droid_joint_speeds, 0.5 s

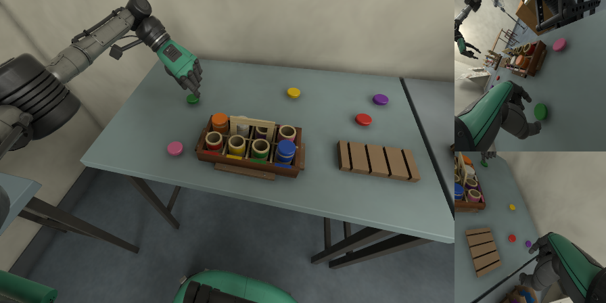R joints 165 77 -147 112 -81 53 172, 519 -320 189, 10 -13 -99, 81 58 0, 30, tips 15 16 124, 15 78 126, 7 44 74, -10 40 66, -21 39 59. L joints 85 35 -66 40 110 -96 -122, 619 268 43, 22 -14 -97, 51 86 -1, 30, tips 15 -16 124, 15 -77 125, 6 -44 74, -10 -40 66, -22 -39 59. Torso joints 193. Base. Camera 158 20 429, 56 18 -81, 24 -97 -5

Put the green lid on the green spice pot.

[0.00, 0.00, 0.00, 0.00, 0.00, 0.00, 0.00, 0.68, 0.000, 0.000, 0.000, 0.000, 0.000, 0.000, 0.000, 0.000, 0.000, 0.000, 0.000, 0.000, 0.000, 0.000, 0.000, -0.01, 0.00, 0.00, -0.01, 0.00, 0.01, -0.01, 0.69, 0.000, 0.000, 0.000, 0.000, 0.000, 0.000, 0.000, 0.000, 0.000, 0.000, 0.000, 0.000, 0.000, 0.000, 0.000, 0.000, 0.000, 0.000, 0.000]
